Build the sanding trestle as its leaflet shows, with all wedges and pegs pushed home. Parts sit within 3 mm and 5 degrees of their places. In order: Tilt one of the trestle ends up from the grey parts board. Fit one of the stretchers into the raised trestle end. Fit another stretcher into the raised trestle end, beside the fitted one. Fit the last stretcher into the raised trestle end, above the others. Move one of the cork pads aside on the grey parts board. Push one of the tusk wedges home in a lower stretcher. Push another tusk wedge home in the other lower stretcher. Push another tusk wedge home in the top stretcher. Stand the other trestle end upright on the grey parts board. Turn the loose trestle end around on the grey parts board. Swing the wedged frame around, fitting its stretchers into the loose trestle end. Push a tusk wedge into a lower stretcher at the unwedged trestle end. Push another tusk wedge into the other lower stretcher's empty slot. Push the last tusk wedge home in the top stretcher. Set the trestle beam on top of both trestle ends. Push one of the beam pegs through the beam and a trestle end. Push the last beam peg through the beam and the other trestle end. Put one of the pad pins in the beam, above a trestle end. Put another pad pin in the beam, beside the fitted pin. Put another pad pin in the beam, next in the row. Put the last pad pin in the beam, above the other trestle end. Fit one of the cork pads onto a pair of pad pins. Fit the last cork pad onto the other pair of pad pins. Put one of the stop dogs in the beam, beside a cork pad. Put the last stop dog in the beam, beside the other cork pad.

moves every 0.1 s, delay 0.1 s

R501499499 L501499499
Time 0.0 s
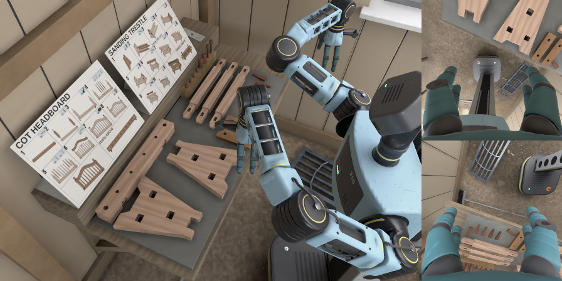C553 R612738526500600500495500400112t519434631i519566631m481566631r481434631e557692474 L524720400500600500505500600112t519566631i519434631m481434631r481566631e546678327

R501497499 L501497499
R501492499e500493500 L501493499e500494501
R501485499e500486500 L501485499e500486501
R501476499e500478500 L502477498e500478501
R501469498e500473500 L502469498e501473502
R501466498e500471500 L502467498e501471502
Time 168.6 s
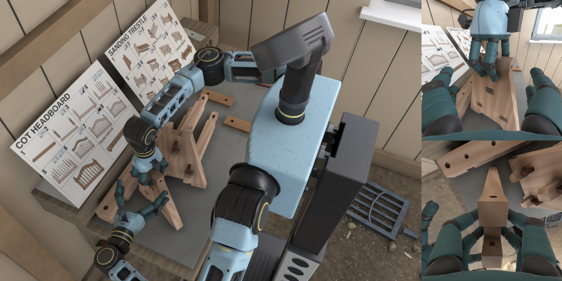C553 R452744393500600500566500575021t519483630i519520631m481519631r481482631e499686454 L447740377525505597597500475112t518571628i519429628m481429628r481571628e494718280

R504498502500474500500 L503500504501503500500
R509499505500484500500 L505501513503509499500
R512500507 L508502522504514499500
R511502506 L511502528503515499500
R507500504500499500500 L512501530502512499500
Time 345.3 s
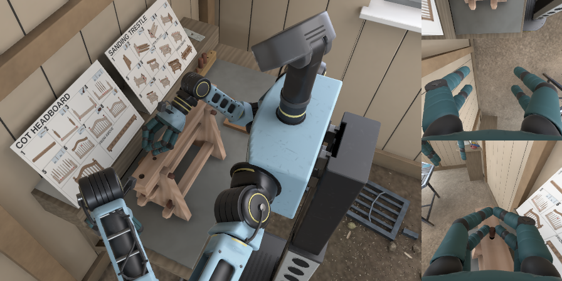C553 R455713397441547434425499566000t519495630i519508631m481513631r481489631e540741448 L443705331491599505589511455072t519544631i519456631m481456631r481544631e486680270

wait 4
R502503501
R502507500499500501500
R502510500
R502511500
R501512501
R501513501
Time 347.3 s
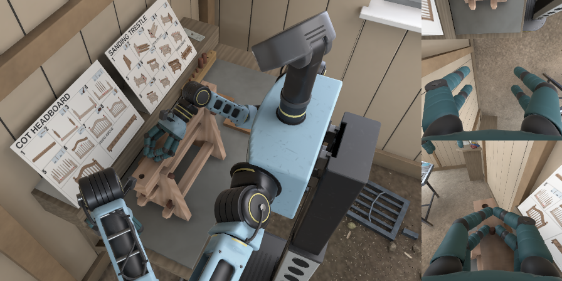C553 R456721397441546434425499566000t519495630i519509630m481513631r481489631e546743449 L443705331491599505589511455072t519544631i519456631m481456631r481544631e486680270

Rt500500499i500498499m500496498r500504498
Rt500492500i500505500m500501499r500498499
Rt500484501i500512501m500506500r500492500
Rt500484501i500514501m500508500r500491500
Ri500510501
R502499500t500496500
Ri500501500r500498500
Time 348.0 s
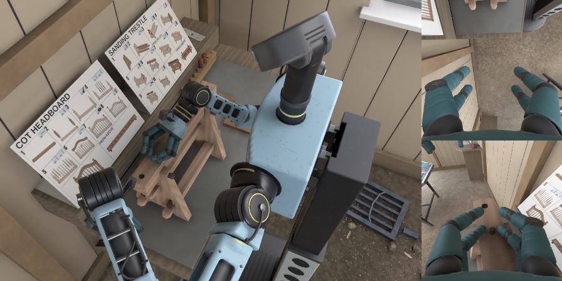C553 R455721397441547434425499566027t519478631i519521631m481520631r481480631e546743449 L443705332491599505589511455072t519544631i519456631m481456631r481544631e486680270

hold
R506490507
R513473519500502500500t500501500
R515462535498506502500i500499500
R509462549495512503500
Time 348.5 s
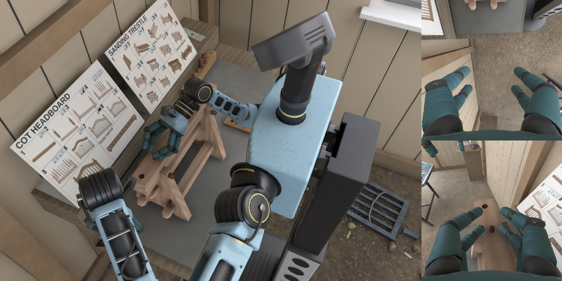C553 R458715402440546435427499568027t519478631i519522631m481521631r481479631e545743450 L443705331491599506589511455072t519544631i519456631m481456631r481544631e486680270

R500469559492517505500
R493475563491521506500
R489479565490524507500
R487481566490525507500
R487483567490525507500
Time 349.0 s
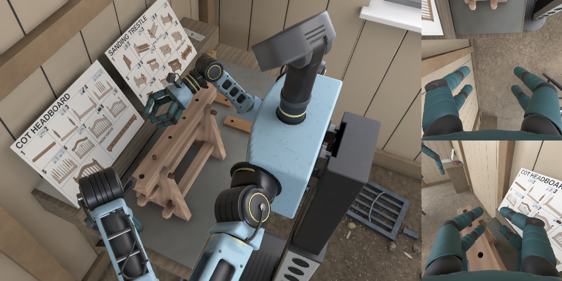C553 R456705423423536446444503583026t519479631i519521631m481521631r481479631e548743453 L443705332491599506589511455072t519544631i519456631m481456631r481544631e486680270

R488485568491526506500
R491489570492526506500
R495494573494527504500
R501501575496527502500
R507507576498527500500
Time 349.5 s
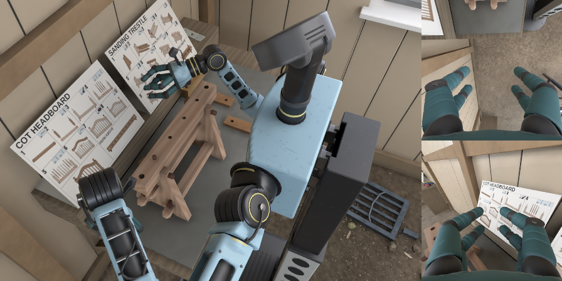C553 R451701452407525474476510597026t519479631i519521631m481521631r481479631e551744453 L443705332491599506589511455072t519544631i519456631m481456631r481544631e487680270

R512513575499526498500
R516518574501525496500
R519522573502524495500
R520524573503523494500
R521525572503523494500
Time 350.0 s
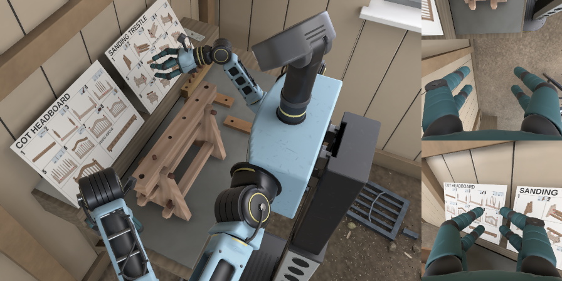C553 R456707481404529505508510599026t519479631i519521631m481521631r481479631e557745454 L443705332491599506589511455072t519544631i519456631m481456631r481544631e487680270

R521525572503523493500
R521527571502523494500
R522529569503524494500
R523536565503524495500
R524543559503524495500
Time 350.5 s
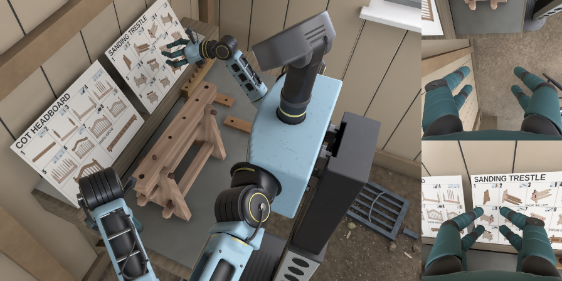C553 R462716506411535530534506594026t519479631i519521631m481521631r481479631e560745455 L443705332491599506589511455072t519544631i519456631m481456631r481544631e487680270

R525552551502524496500
R525559543502524498500
R525566534502524499500
R525569528503523499500
R525572524503522500500
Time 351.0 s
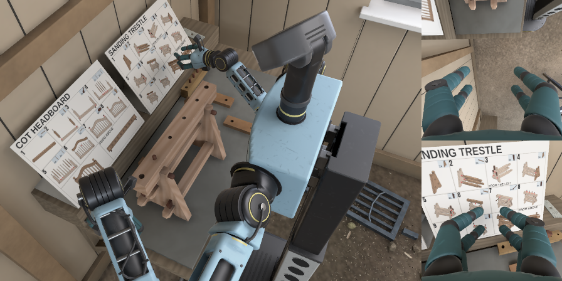C553 R471737525426537556561503579026t519479631i519521631m481521631r481479631e563746446 L443705332491599505589511455072t519544631i519456631m481456631r481544631e487680270

R526573522503521500500
R521571522502519500500
R514569523502517500500
R507556520501512500500
R503537513
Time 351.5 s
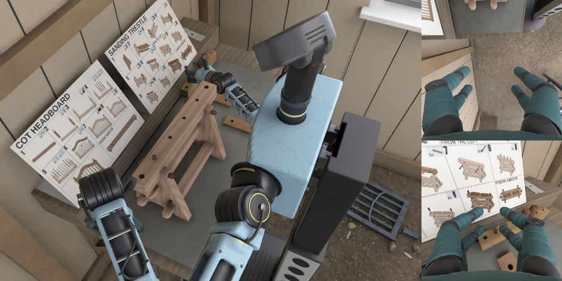C553 R479764535443534575579501561026t519479631i519521631m481521631r481479631e558746434 L443705331491599505589511455072t519544631i519456631m481456631r481544631e486680270

R502518506500504499500
hold
hold
hold
R501500500500500500500
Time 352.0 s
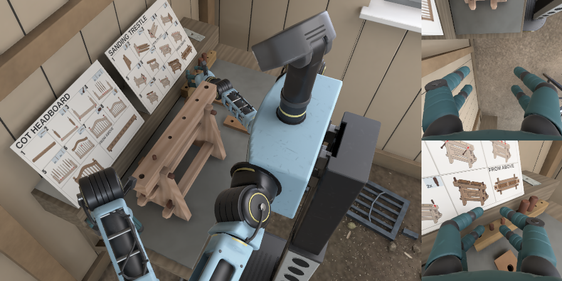C553 R479770537446534577582500557026t519479631i519521631m481521631r481479631e553745433 L443705331491599506589511455072t519544631i519456631m481456631r481544631e487680270

hold
hold
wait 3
R497510507
R492520514
R488526519
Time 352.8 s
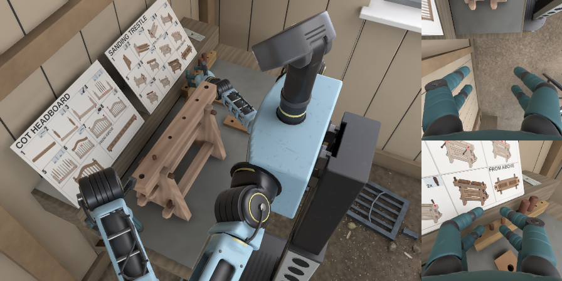C553 R479772538446534577582500557026t519479631i519521631m481521631r481479631e552745435 L443705331491599506589511455072t519544631i519456631m481456631r481544631e486680270

R488527519
R491519514
R495512508
hold
hold
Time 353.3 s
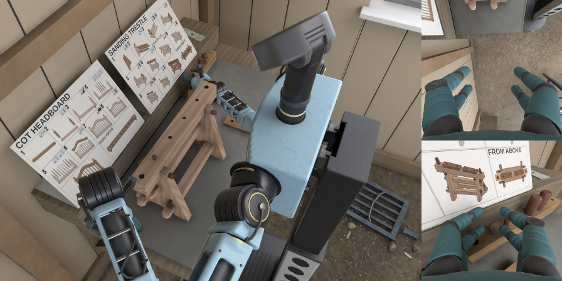C553 R475780544446534577582500557026t519479631i519521631m481521631r481479631e548744441 L443705332491599505589511455072t519544631i519456631m481456631r481544631e487680270

R501500501
hold
hold
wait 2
R501500499
hold
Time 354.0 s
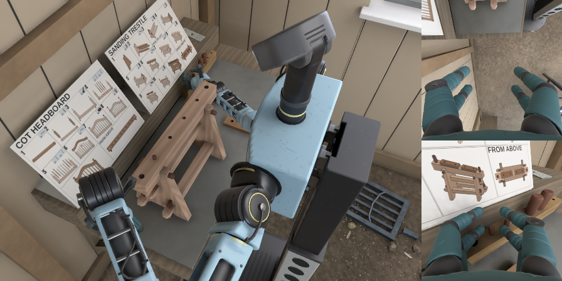C553 R475780544446534577582500557026t519479631i519521631m481521631r481479631e548744441 L443705332491599505589511455072t519544631i519456631m481456631r481544631e487680270

hold
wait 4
R501499501t500505500i500495500m500496500r500505500
hold
Rt500505500i500495500m500496500r500505500
Rt500505500i500495500m500496500r500505500
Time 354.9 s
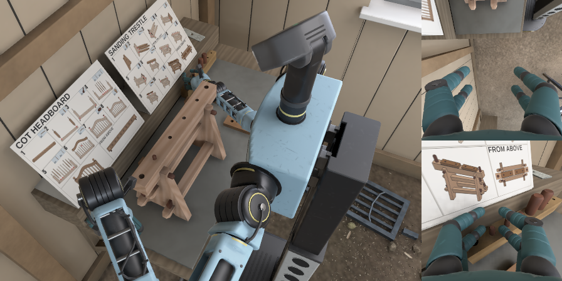C553 R474780544446534577582500557020t519482631i519518631m481519631r481482631e548744441 L443705332491599505589511455072t519544631i519456631m481456631r481544631e487680270

Rt500505500i500495500m500496500r500505500
Rt500505500i500495500m500496500r500505500
Rt500505500i500495500m500496500r500505500
Rt500505500i500495500m500496500r500505500
Rt500505500i500495500m500501500r500500499
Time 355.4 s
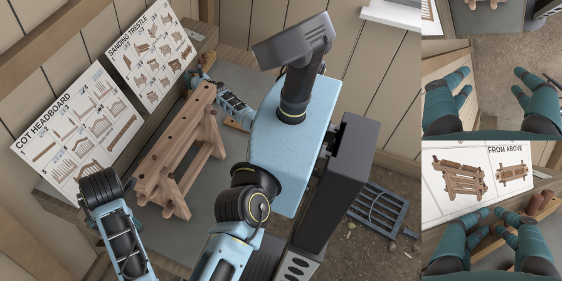C553 R474780544446534577582500557005t519490631i519511631m481514631r481488631e548744441 L443705332491599505589511455072t519544631i519456631m481456631r481544631e487680270

Rt500505500i500495500r500500499
Rt500501499i500498499m500496499r500505498
Rt500503498i500494497m500491497r500509497
Rt500502498i500496497m500493498r500507498
hold
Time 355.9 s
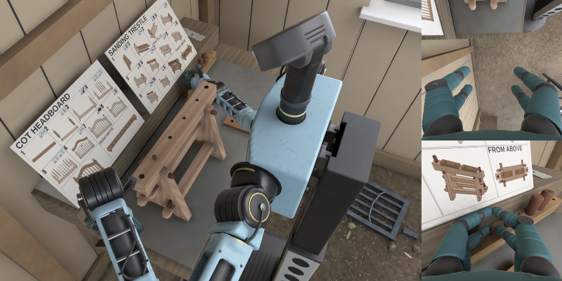C553 R474780544446534577582500557000t519494631i519507631m481514631r481489631e548744441 L443705332491599505589511455072t519544631i519456631m481456631r481544631e487680270

hold
R501485500i500497499
R501471499500499500500e508502499
R500458495500496500500
R499453489500493500500
